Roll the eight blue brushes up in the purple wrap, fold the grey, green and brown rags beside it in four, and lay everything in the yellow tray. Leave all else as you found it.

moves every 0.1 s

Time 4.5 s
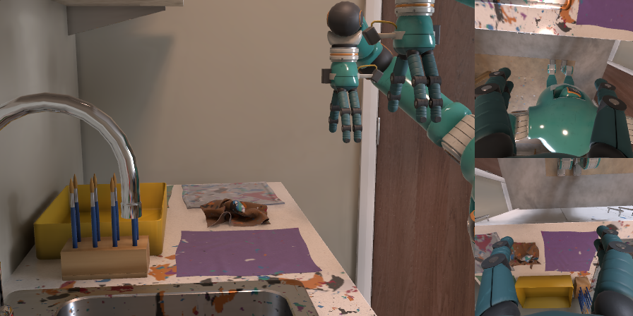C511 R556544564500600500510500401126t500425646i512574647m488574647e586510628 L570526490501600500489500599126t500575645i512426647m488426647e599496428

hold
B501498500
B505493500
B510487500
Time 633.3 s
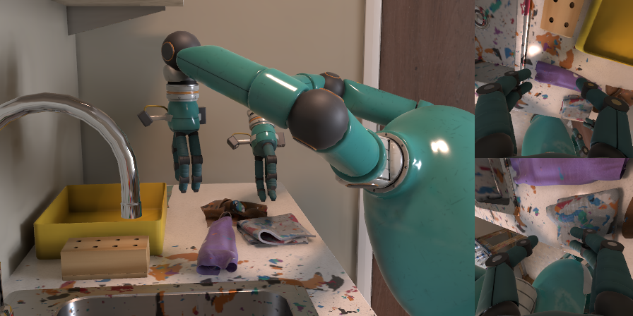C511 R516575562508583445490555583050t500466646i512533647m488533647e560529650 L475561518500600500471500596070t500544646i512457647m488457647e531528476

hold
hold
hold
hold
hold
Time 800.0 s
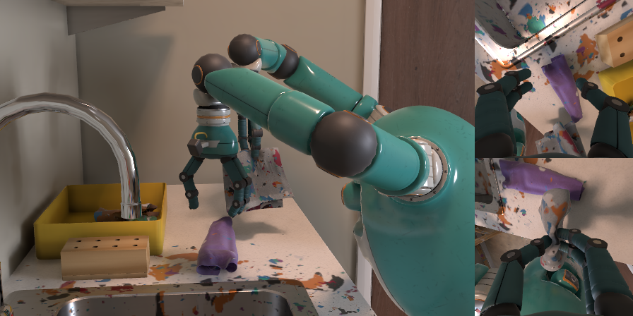C511 R507557570507596472477529593005t500489644i512511646m488511646e529510655 L489571508500600500411500546069t500544645i512457647m488457647e537535455

R502500515500504500500 L493500518500504500500 B502501522
R503500515500504500500 L494499517500504501500 B502502521
R502500515500504500500 L493500517500504501500 B502501520
R501500514500504500500e507497514 L493501516500504500500 B502501519
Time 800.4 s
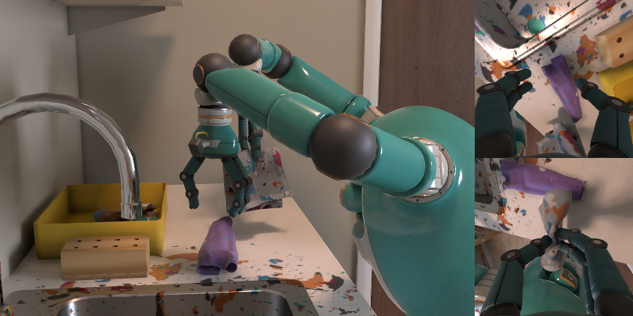C511 R508557570507596472477529593005t500489644i512511646m488511646e525510656 L490571508499600500411499545069t500544645i512457647m488457647e537536455

R501500513500503500500e507496512 L494500516500504500500 B502501518
R502499512500503500500 L495500515500504500500 B502501517
R501500511500503500500 L495500514500503500500 B502501517
R501500512500503500500 L495500513500503500500 B502501516
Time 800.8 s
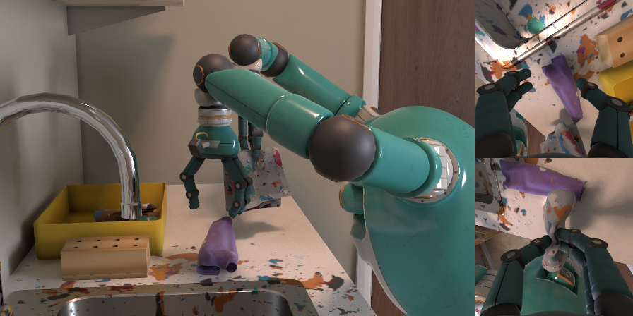C511 R508557569507596472477529593005t500489644i512511646m488511646e522509657 L490571508500600500411500545069t500544645i512457647m488457647e537536455

R501500511500503499500 L495500512500503500500 B502501515
R501500510500503499500 L495500512500503500500 B501501514
R501500509501502500500 L495500511500502500500 B501501513
R501500508501502500500 L496500509500502500500 B501500511
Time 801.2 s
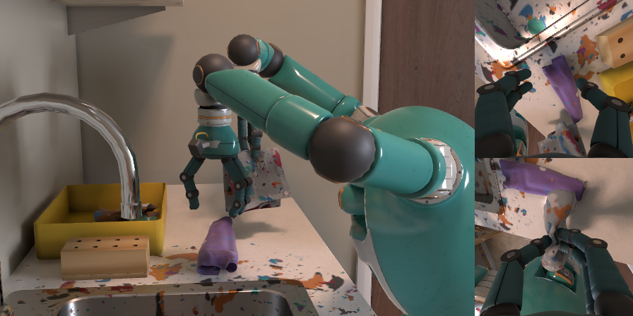C511 R507557569507596472477529593005t500489644i512511646m488511646e519509657 L490571507500600500411500545069t500544645i512457647m488457647e537536455

R501500507500502500500 L497500508501502500500 B501500510
R500500507500502500500 L497500508500502500500 B501501509
R500499506500502500500 L497500507500502500500 B501501508
R501500504 L497500506 B501500507
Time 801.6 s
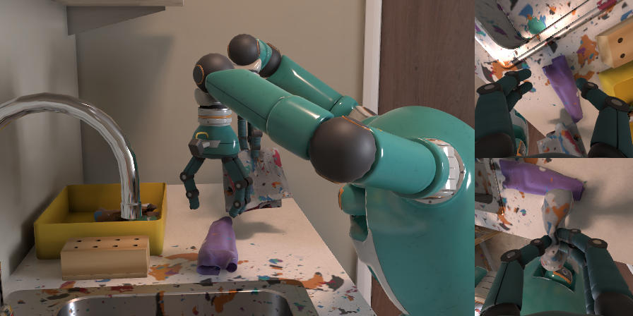C511 R507557569507596472477529593005t500489644i512511646m488511646e518509658 L490571507500600500411500545069t500544645i512457647m488457647e537537455

R501500504500501500500 L498500505 B501500506
R500500504 L499500504500501500500 B500500504
L499500502 B500500503
R501500501 L500500501
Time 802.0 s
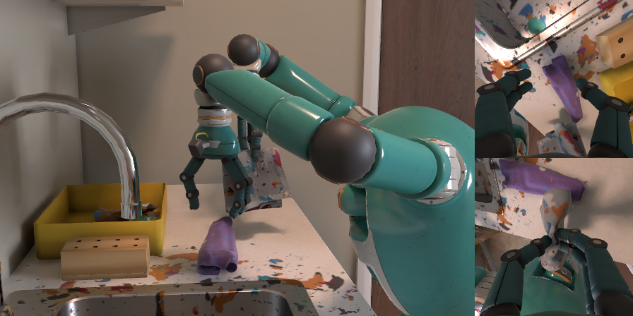C511 R507557569507596472477529593005t500489644i512511646m488511646e517510658 L490571507500600500411500545069t500544645i512457647m488457647e537537455

L500500501
hold
hold
hold
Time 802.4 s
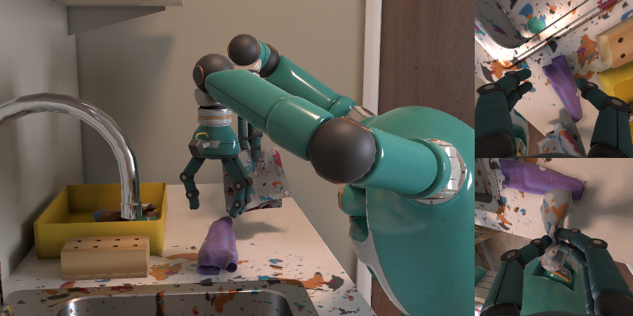C511 R508557569507596472477529593005t500489644i512511646m488511646e517510658 L490571508500600500411500545069t500544645i512457647m488457647e537537455

hold
hold
hold
hold
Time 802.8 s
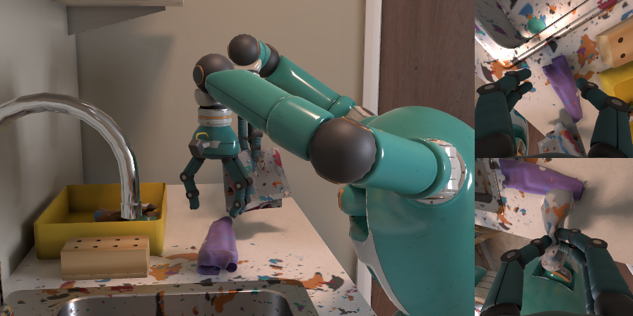C511 R508557569507596472477529593005t500489644i512511646m488511646e517510658 L490571507500600500411500545069t500544645i512457647m488457647e537537455

hold
hold
hold
hold
